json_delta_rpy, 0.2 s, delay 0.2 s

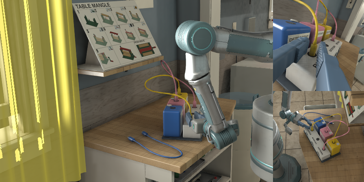R 401 65 97, 76 -64 0, -64 -76 -2, 22. Base. Camera -259 1395 596, 57 -78 -25, -82 -58 -4

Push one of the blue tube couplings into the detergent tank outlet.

{"arm": {"position": {"x": -3.4, "y": 15.8, "z": 5.4}, "rotation": {"roll": 7.7, "pitch": -2.5, "yaw": -9.0}, "grip": 0.30}}
